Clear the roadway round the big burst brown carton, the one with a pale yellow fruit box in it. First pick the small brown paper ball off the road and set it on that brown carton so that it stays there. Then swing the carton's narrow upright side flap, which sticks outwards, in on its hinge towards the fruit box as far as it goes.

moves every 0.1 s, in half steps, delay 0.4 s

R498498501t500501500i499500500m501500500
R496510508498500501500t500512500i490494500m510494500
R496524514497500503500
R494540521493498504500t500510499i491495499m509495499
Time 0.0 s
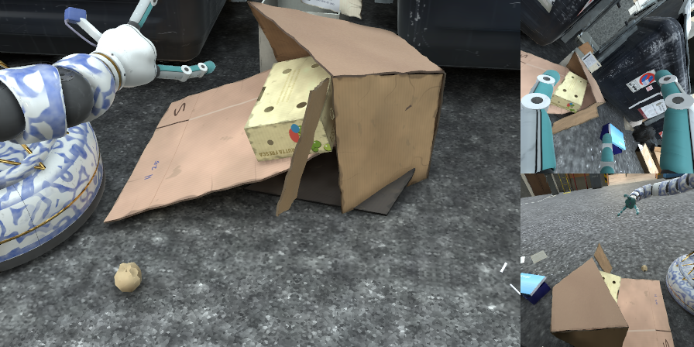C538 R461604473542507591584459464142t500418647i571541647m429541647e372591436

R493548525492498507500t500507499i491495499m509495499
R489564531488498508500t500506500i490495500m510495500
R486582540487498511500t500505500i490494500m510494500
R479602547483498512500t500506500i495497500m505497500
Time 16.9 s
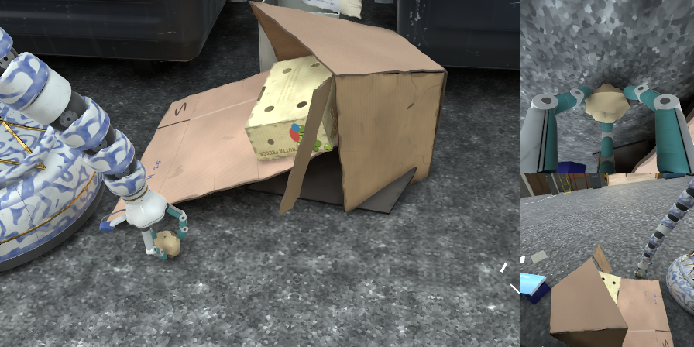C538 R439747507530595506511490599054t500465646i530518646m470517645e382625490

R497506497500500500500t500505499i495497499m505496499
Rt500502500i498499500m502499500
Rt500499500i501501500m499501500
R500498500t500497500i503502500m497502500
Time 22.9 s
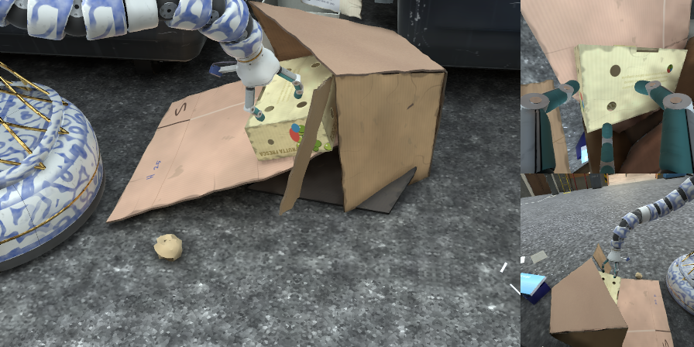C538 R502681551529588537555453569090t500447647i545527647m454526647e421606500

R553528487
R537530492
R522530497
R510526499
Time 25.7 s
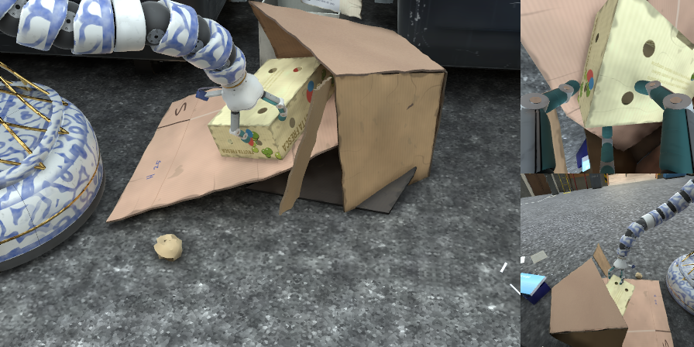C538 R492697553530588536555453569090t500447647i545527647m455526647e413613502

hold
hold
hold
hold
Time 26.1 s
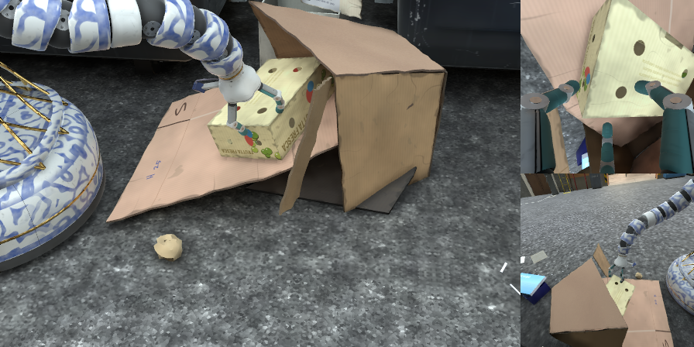C538 R491691554530588536554453569090t500447647i545527647m455526647e412612500

R492496494
R481492485
R462488472
R443486462
R425486449503506501500
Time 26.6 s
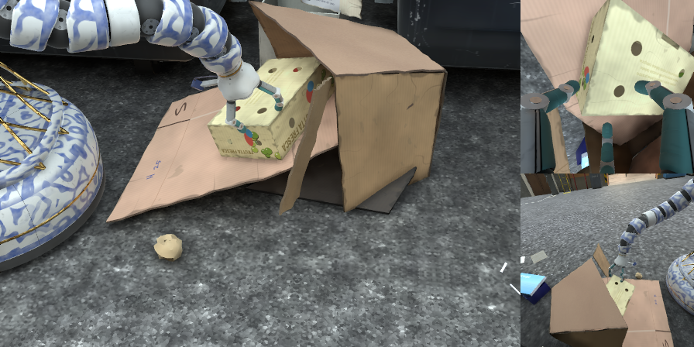C538 R491690553530588536555453569090t500447647i545527647m454526647e411612500

R408488435504514505500
R399496429507524508500
R403500433509534510500e392502438
R410506437512542511500
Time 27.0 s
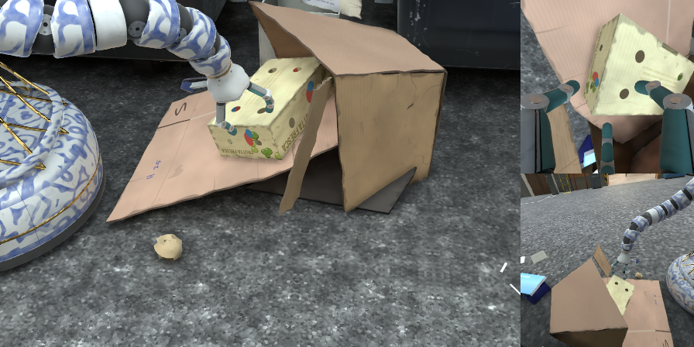C538 R483688547530588536555453569090t500447647i545527647m454526647e404612492

R418508442512546511500
R428512446513548513500
R432514453513548513500
R439516455513548513500
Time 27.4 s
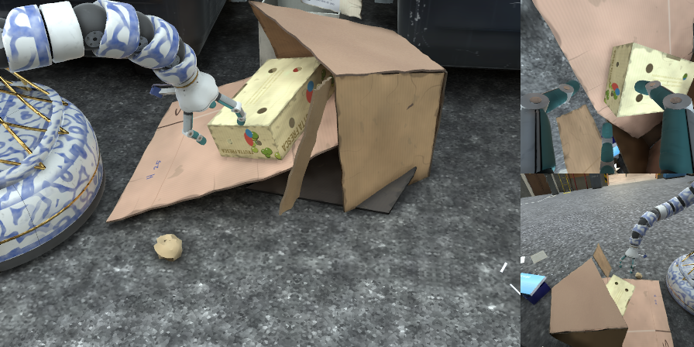C538 R467688536532588535568453556090t500447647i545527647m454526647e386612482

R441520454512548511500
R442524456512548511500
R444526457512546511500
R449528460512546511500
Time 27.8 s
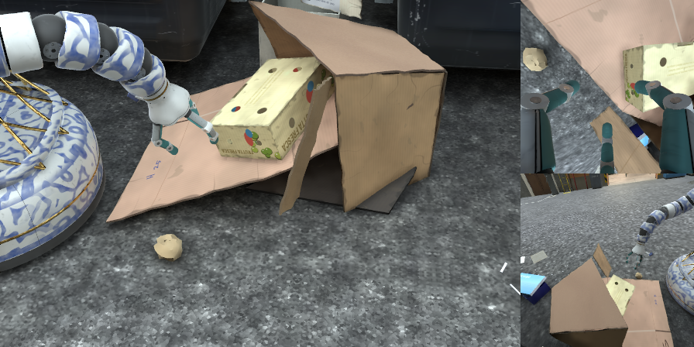C538 R456690527535588531584455532090t500447647i545527647m454526647e371615480

R451530459512546511500
R452534461512548511500
R452540461512548511500
R454546462512548511500
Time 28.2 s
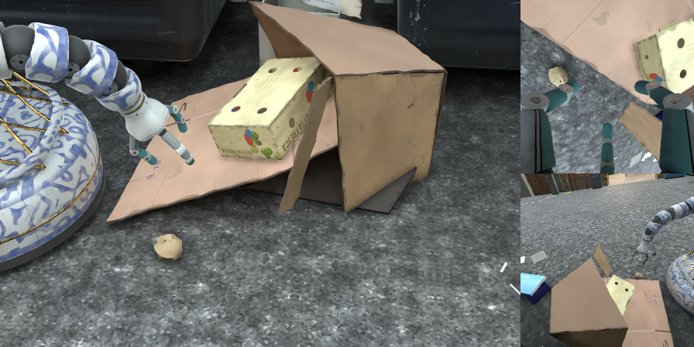C538 R446695520537589528591460505090t500447647i545527647m454526647e358617483

R457550464510548511500e462514519
R461558464510546511500e473514507
R466566467511546513500e484516501
R473580469513548513500e494526514
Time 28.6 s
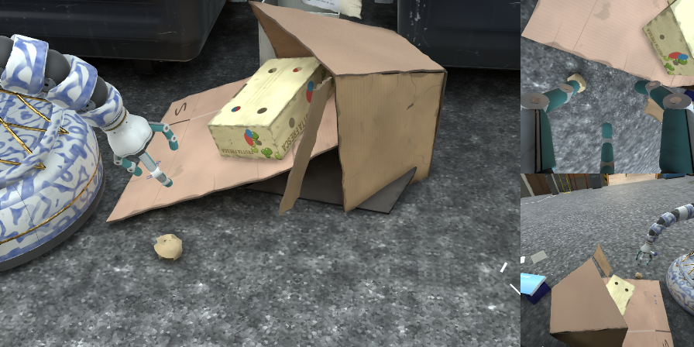C538 R438701513539589524591466477090t500447647i545527647m454526647e348620488

R483586474512546511500e506530519
R492594482509542510500e521536527
R498600488507536510500
R508590499504524507500
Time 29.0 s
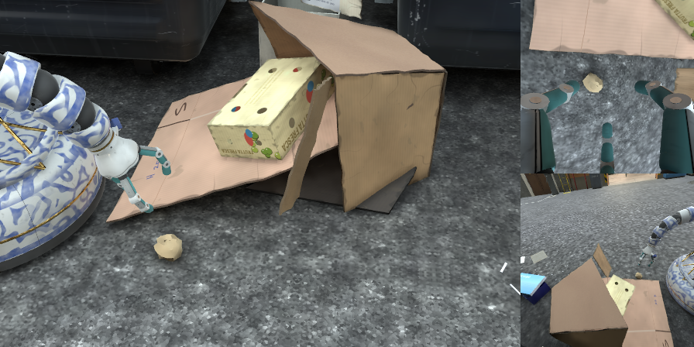C538 R433712507538590519584475451090t500447647i545527647m454526647e344623489

R514576504
R514554506
R512536505
R505520503
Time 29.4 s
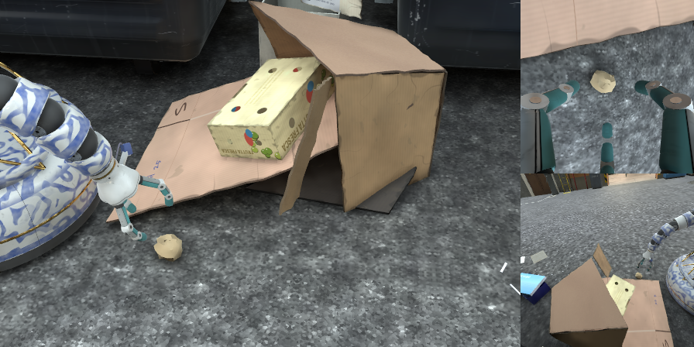C538 R432728505537591516572483433090t500447647i545527647m454526647e349629494

R504508501
hold
hold
hold
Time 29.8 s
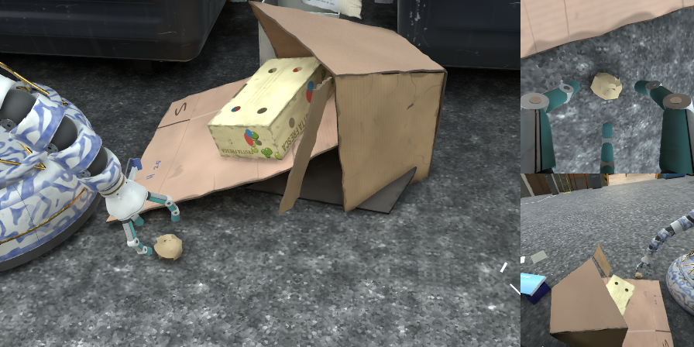C538 R434736505537592516571483432090t500447647i545527647m454526647e354632495

hold
hold
R502498499
hold
R502498499
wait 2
R503508501t500502500i498498500m503498500
R506520504t500506499i493495499m507496499
R511536507t500502500i498499500m502499500
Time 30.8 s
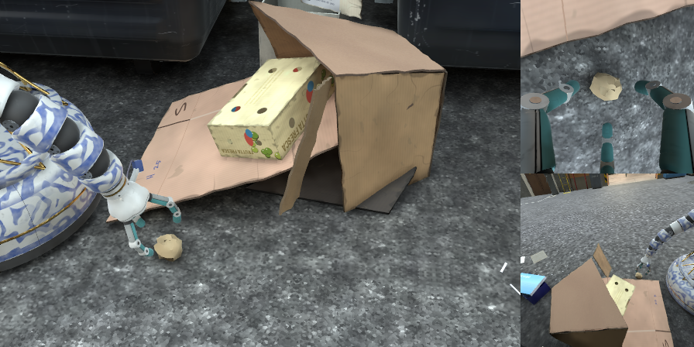C538 R435736505537592516571483432090t500447647i545527647m454526647e355632495

R516550510i501500500m499501500
R516556510498500501500
R516550510t500506500i494497500m506497500
R515540508t500512500i490494500m510494500
R511528507t500512500i490494500m510494500
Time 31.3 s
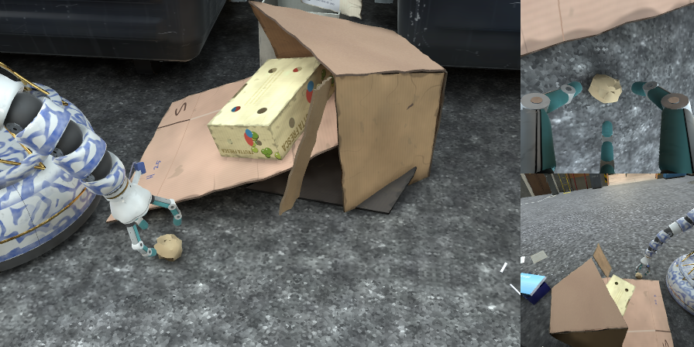C538 R436740506537591516571483432082t500450647i542524647m458524646e359634496

R503518503t500502500i498499500m502499500
Rt500505499i493496499m507496499
Rt500502500i498499500m501499500
Rt500506499i494497499m506497499
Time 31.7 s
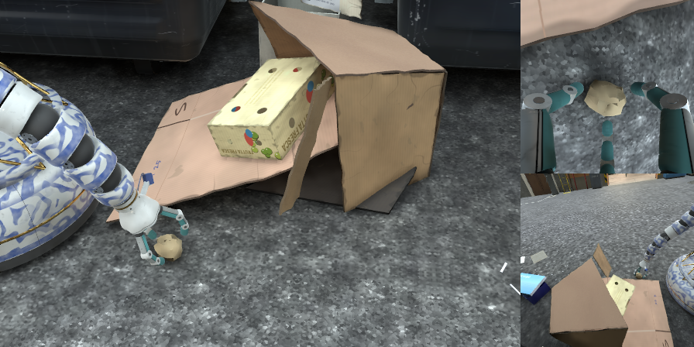C538 R439748507537592515571483432069t500458647i537521647m463521647e367636498

Rt500508498i491495497m509495497
Rt500509498i489493497m511493497
R500494500m510494497
R501484502
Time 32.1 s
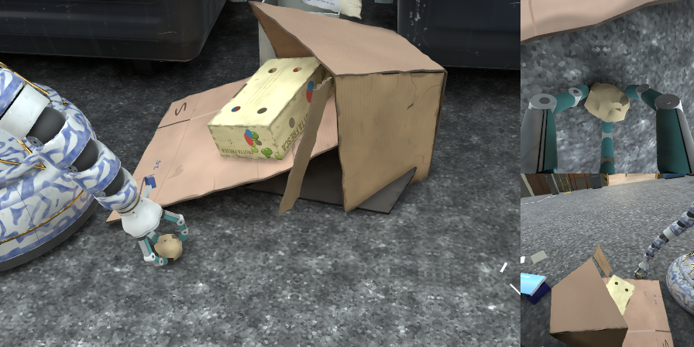C538 R439749507537592515571483432060t500462647i533519647m467519646e368636498

R503466501
R503444503i490495497
R506422506499496498500
R506406511499490498500
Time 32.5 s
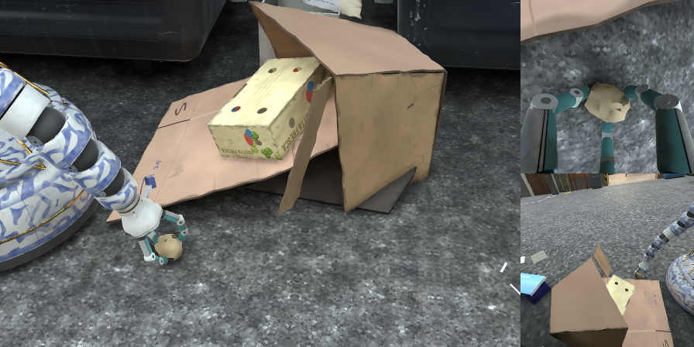C538 R439749507537592515571483432056t500463646i531518646m469518646e368636498

R516388516496482495500
R520378523494470494500e468462472
R522376529491462492500
R529378533491456492500
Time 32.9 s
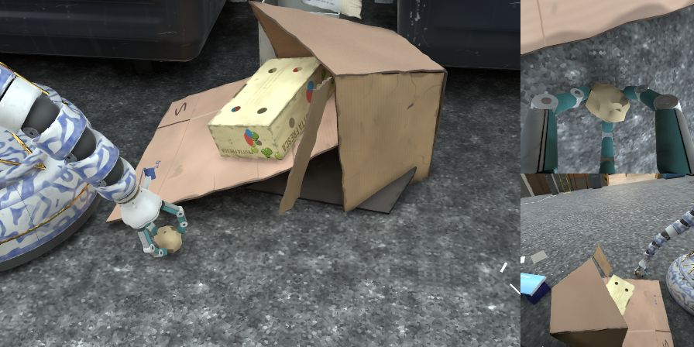C538 R440740508537592515572482433055t500464646i531518646m469518646e361633498

R531388536491454492500
R533396538491452492500
R536404541491452490500
R539412542489452493500
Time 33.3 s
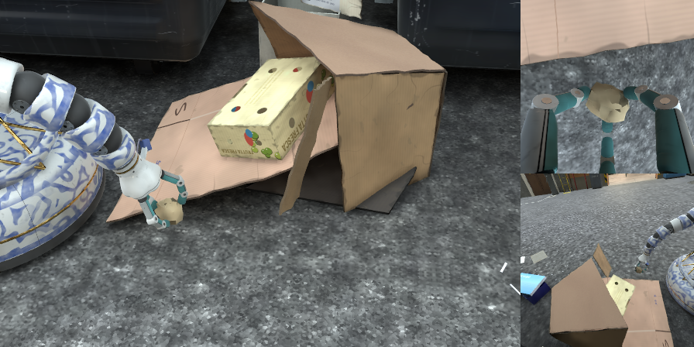C538 R443720511537591517581477446055t500464646i530518646m470518646e357627494

R544418545489452491500
R548422550489452493500t500507498i493494498
R548432550489452493500
R553436554491452492500
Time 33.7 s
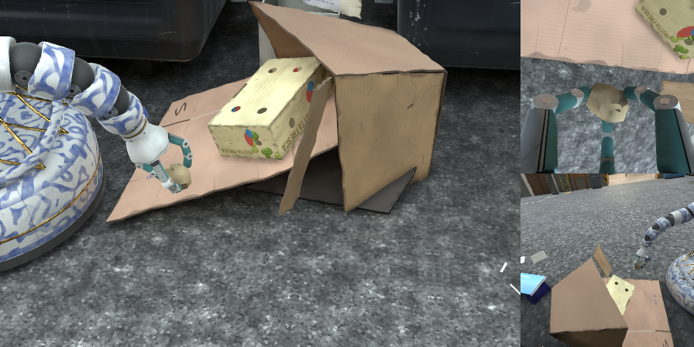C538 R449703518536591522591471470054t500464646i530518646m470518646e361621488

R560442556491452490500e587470491
R566448563491454490500e597472500
R575456564489454491500
R581468568489454493500
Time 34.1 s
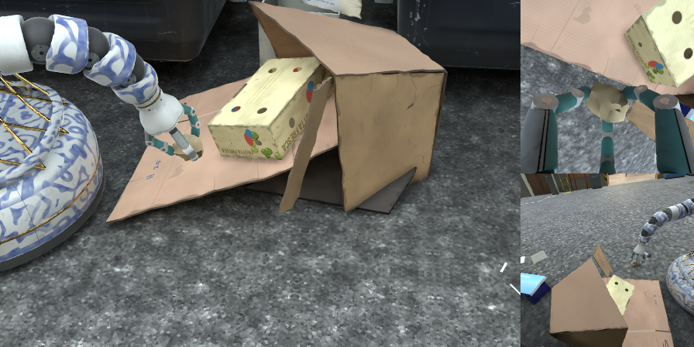C538 R457691526534590526594466498054t500465646i530517646m470518645e372616485

R588480570489454493500
R597490574491456492500i492496498m507495498
R601500571491458492500
R601504564491464492500
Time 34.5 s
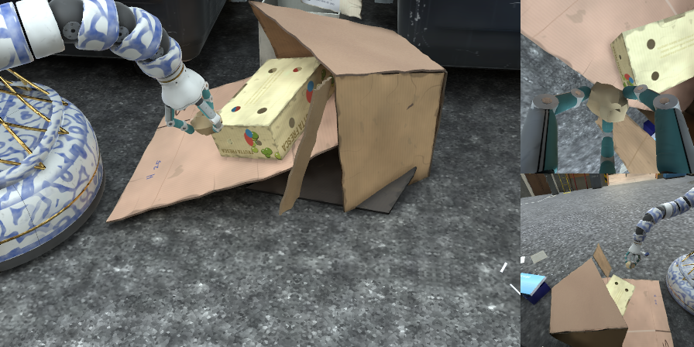C538 R468683536531590529589462525053t500465646i530517646m470518645e389611487

R590506551492474494500
R577502538494484496500
R561500527
R545496515
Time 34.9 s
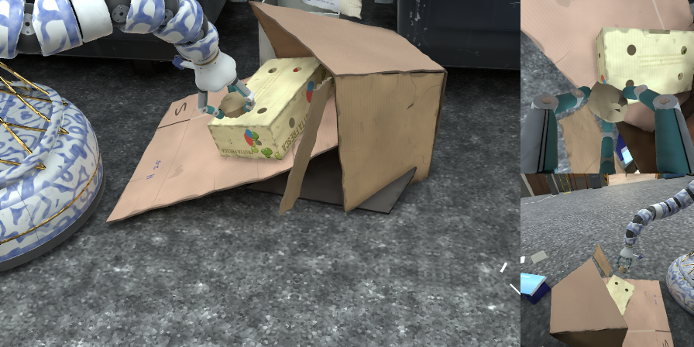C538 R484682548526591532578460548053t500465646i530517646m470518645e409609496

R528494510
hold
R504498501
hold
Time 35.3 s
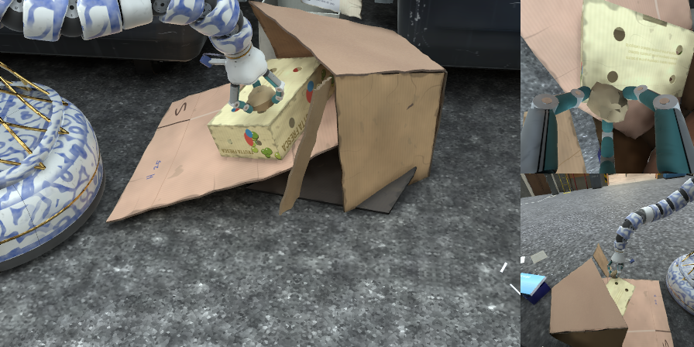C538 R496682554525591532572460557053t500465646i530517646m470518645e420607504

hold
hold
hold
hold
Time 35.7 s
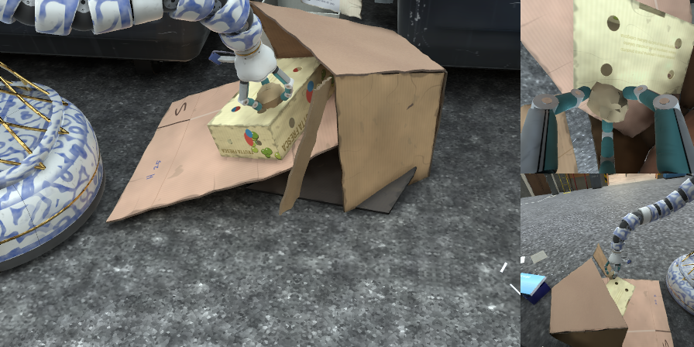C538 R499682554525591532572460557053t500465646i530517646m470518645e421606505

hold
R498498501
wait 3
R508496499
R518494498500502500500
R537492497501504502500
R554492493503508503500
R571504492503510503500
R575522491503512503500
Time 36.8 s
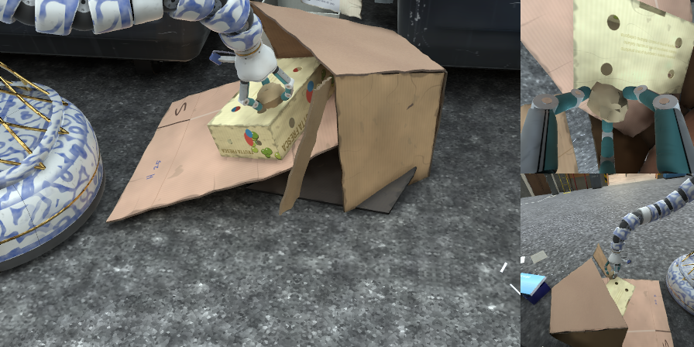C538 R500682554525591532572460556053t500465646i530517646m470518645e422606505

R563548492501510504500
R547562495501508502500
R526574496
R518574496
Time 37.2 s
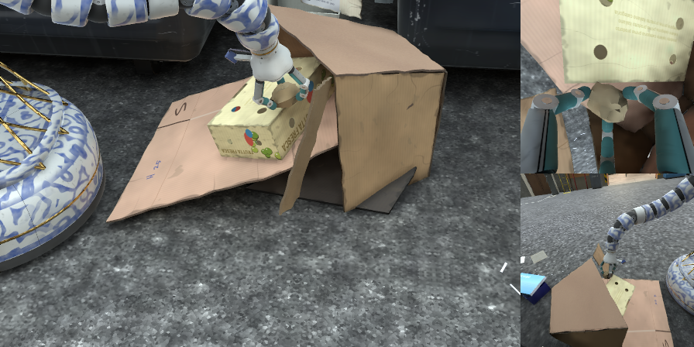C538 R509682553525591533575460553053t500465646i529517646m470518645e428604507

R508570498
R510560499
R508548498
R504540499
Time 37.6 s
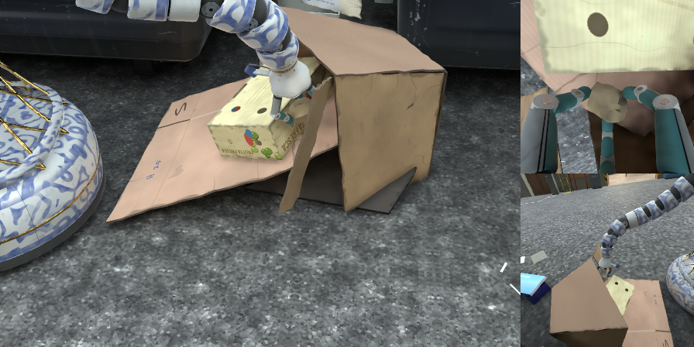C538 R517694552525591533578461549053t500465646i529517646m470518645e439603516

R504526501
R504520499
R501512502
Rt500505499i494497499m505496499
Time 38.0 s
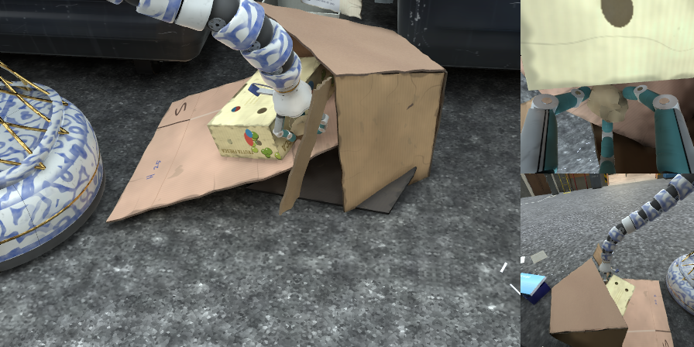C538 R518703552525591533578461549053t500465646i529517646m470518645e445603522

Rt500502500i498499500m502498500
Rt500499500i501500500m499501500
Rt500497500i503501500m497502500
Rt500495500i504502500m496503500
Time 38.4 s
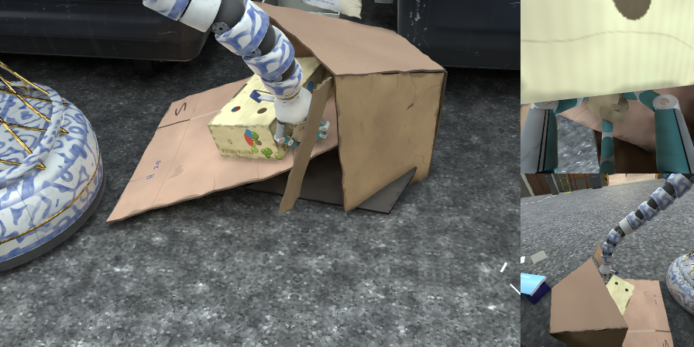C538 R519706552525591532578461549053t500465646i530517646m470518646e448601523

Rt500488500i511507500m490506500
Ri510506500
Ri507504500
Rm497501500
Rm498500501
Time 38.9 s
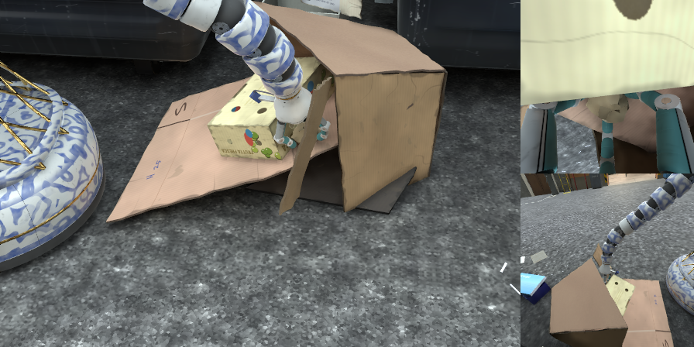C538 R519706552525591532578461549062t500461646i533519646m467520646e448601523

Rm499500501
hold
hold
R498488501
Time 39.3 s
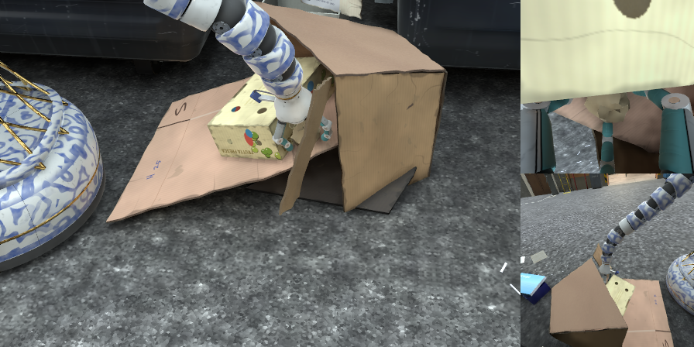C538 R519706552525591532578461549080t500452646i542524646m459524646e448601523

R494478502e482504495
R492462501e467508483
R486452502
R487436500
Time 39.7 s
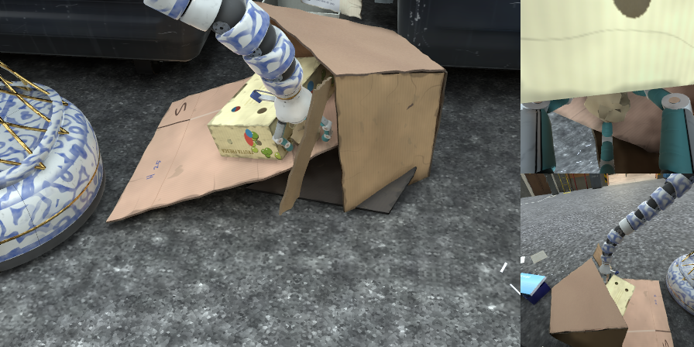C538 R519706552525591532578461549080t500452646i542524646m458524647e448601523

R485424505
R478414505
R469410508e459488444
R450424508e449492441
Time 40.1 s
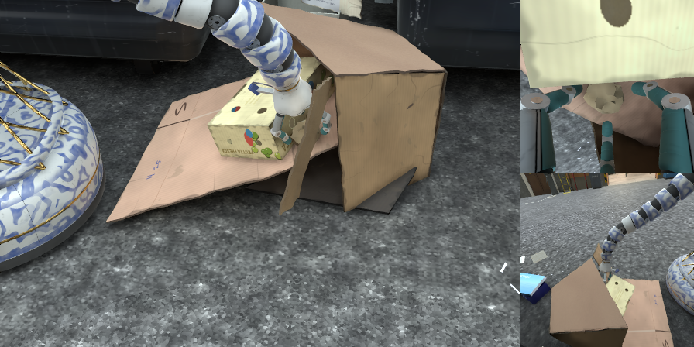C538 R518700552525591532578461549081t500452646i542524646m458524647e444602521

R430446512
R422472513
R428490513
R442502508
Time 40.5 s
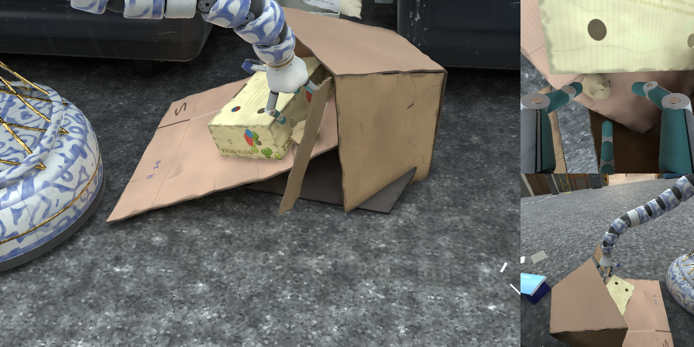C538 R513685553526591531578461549081t500452646i542524646m458524647e434601511

R458508505
R477504505
hold
hold
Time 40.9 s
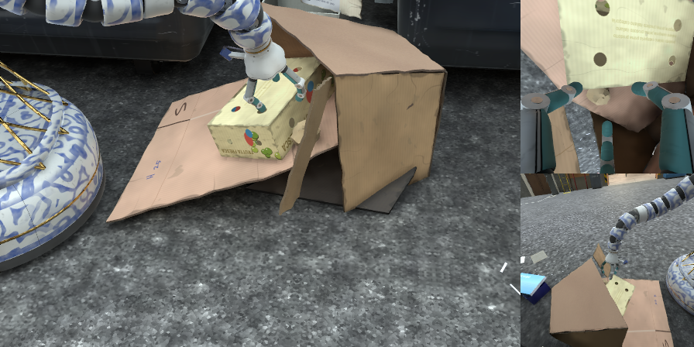C538 R501682554526591531578461549081t500452646i542524646m458524647e424604504

hold
R489502506
R481504512497500499500t500497501i502502501m498501500
R469508521497498497500
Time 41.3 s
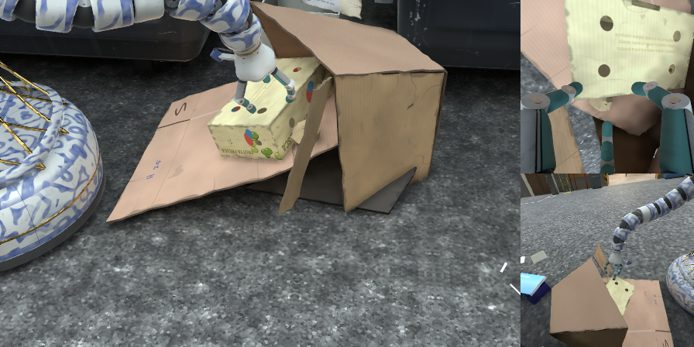C538 R499682555525591532578461549081t500452646i542524646m458524647e422605503

R461512527496496493500t500498500i502501500
R447518536494496489500
R438522547491494486500
R420526559488492481500
R405534564484488478500
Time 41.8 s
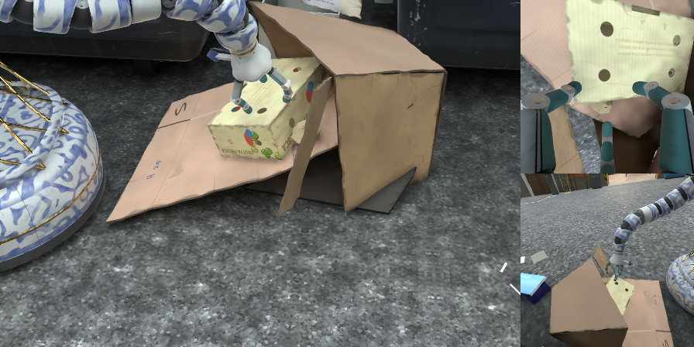C538 R495683557526591531577461550085t500449647i543526647m457525647e419606504

R392542570483486474500
R387546574480486471500e402544534
R386552570479486469500e398550541
R388558570480486471500e396552550
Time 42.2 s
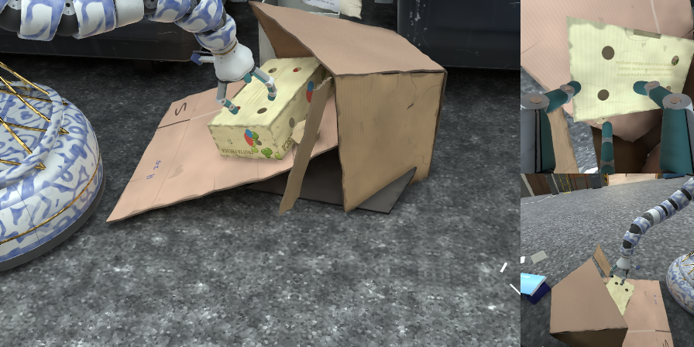C538 R485687564533591527572458555085t500449646i544525646m457525647e408611507

R395574559483486472500
R406586553484488476500
R429600542488490481500
R456604533
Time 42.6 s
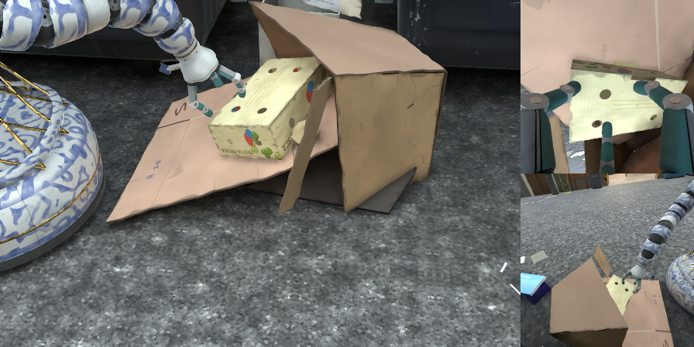C538 R467695576545587520560454565085t500449646i544525646m457525647e391619514

R484602516496496495500
R508588504
R528562495
R541536491
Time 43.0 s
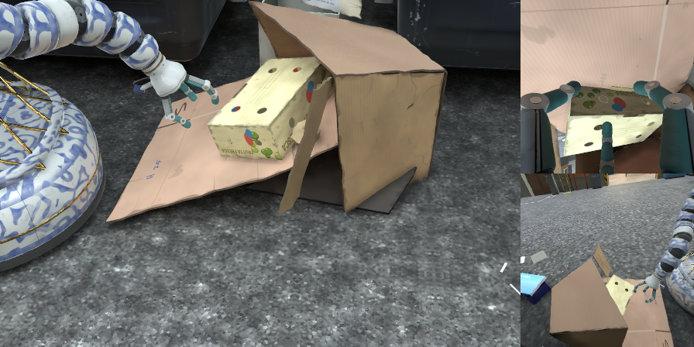C538 R453710584556582516549452573085t500449646i544525646m457525647e378628524

R543514484
R543498484
R543488482
R544484481
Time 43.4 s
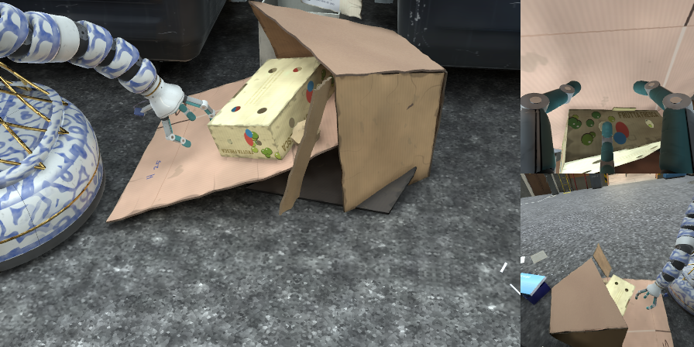C538 R454724586557581516548452574085t500449646i544525646m457525647e380631531

R548482478m498501500
R552482479
R551482477
R548482480m497502500
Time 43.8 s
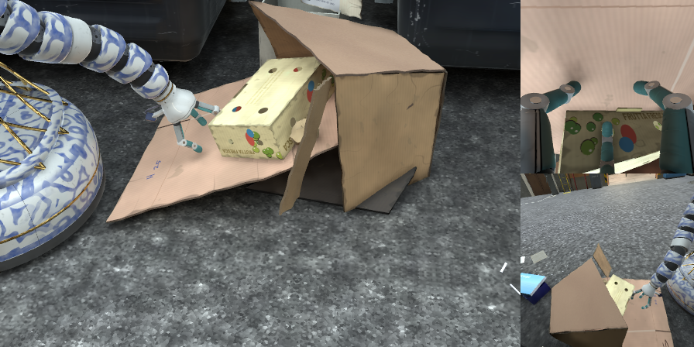C538 R461724583556581516548452574085t500449646i544525646m458525647e385630530

R541484483
R531488486
R512494492m497502499
R493500498
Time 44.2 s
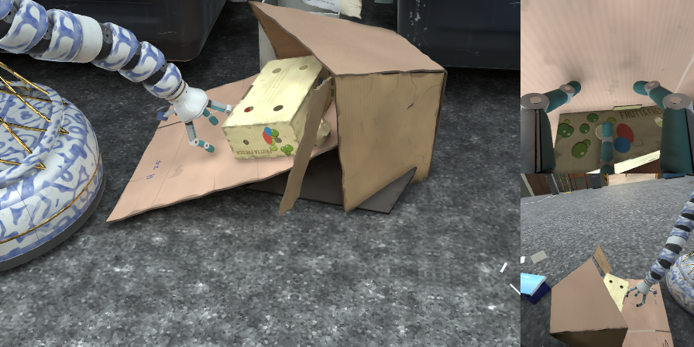C538 R469721579556581516548452574085t500449646i544525646m457525647e391628528

R472498503
R460494507m499500500
R466492505m501499500
hold
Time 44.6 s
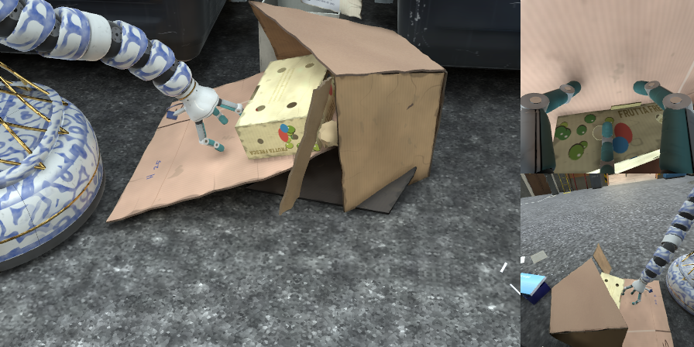C538 R474720577556581516548452574086t500449646i544525646m456526646e393627527

R494498500
hold
hold
hold
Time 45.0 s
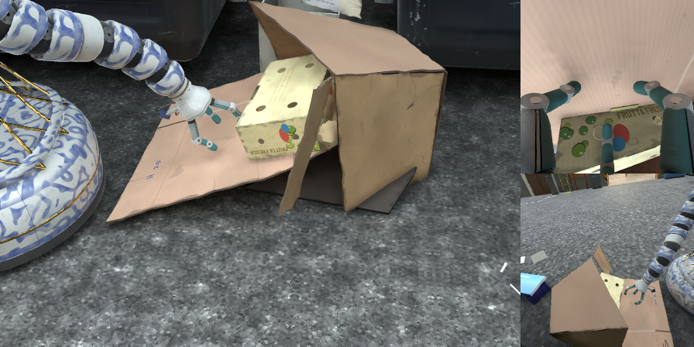C538 R469719578556581516548452574087t500449646i544525646m454526646e389628525

R495490497t500495500i504503500m496502500e503496489
R491478497
R484458490i504502500
R481440485
R481416473
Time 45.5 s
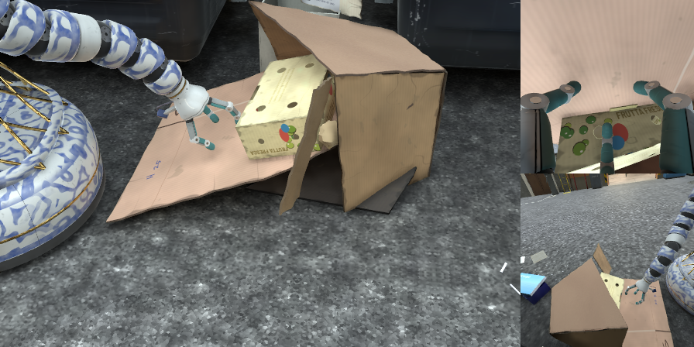C538 R468719578556581516548452574088t500448646i545526646m455526646e389628525

R481400462498500501500
R489388445494500502500
R496384434493498504500
R506386422489498506500e531430412
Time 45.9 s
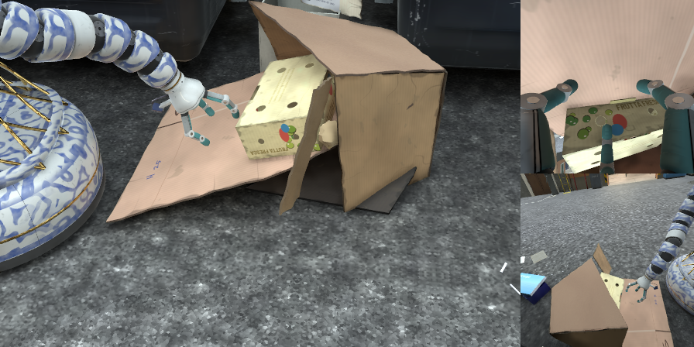C538 R466710575556581516548452574096t500444646i548528646m451528646e387625517

R513394412486498509500e540422416
R525400408484498509500e546420426
R532406404484500509500e547418432
R540414397482500510500e547420437
